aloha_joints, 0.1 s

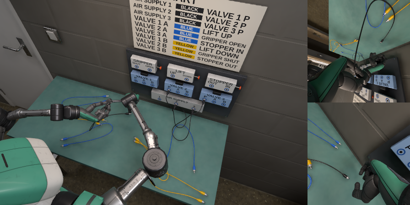R joints 108 34 -96 80 81 -58 28, 658 -91 98, -4 -2 -100, 92 39 -4, 13, tips 18 27 107, 17 67 108, 6 44 74, -10 40 66, -21 39 60. L joints 94 42 -67 125 61 -55 -101, 529 -39 269, 89 -45 3, 25 54 81, 3, tips 15 -37 124, 24 -53 126, 7 -57 125, -10 -43 56, -22 -42 51. Torso joints 181. Base. Camera 37 -458 1104, 56 20 -80, 33 -94 -1
[1.643, 0.741, -1.165, 2.173, 1.072, -0.956, -1.767, 0.04, 0.015, -0.037, 0.124, 0.024, -0.053, 0.126, 0.007, -0.057, 0.125, -0.010, -0.043, 0.056, -0.022, -0.042, 0.051, 1.894, 0.591, -1.667, 1.401, 1.405, -1.006, 0.483, 0.13, 0.018, 0.027, 0.107, 0.017, 0.067, 0.108, 0.006, 0.044, 0.074, -0.010, 0.040, 0.066, -0.021, 0.039, 0.060, 0.181, 0.000, 0.000, 0.000]

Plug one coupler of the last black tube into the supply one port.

[1.639, 0.741, -1.168, 2.173, 1.068, -0.953, -1.766, 0.00, 0.016, -0.047, 0.120, 0.022, -0.048, 0.124, 0.005, -0.051, 0.123, -0.010, -0.043, 0.056, -0.021, -0.042, 0.051, 1.882, 0.567, -1.692, 1.396, 1.337, -0.969, 0.583, 0.13, 0.017, 0.027, 0.106, 0.017, 0.066, 0.107, 0.006, 0.044, 0.075, -0.010, 0.040, 0.066, -0.021, 0.039, 0.060, 0.182, 0.000, 0.000, 0.000]
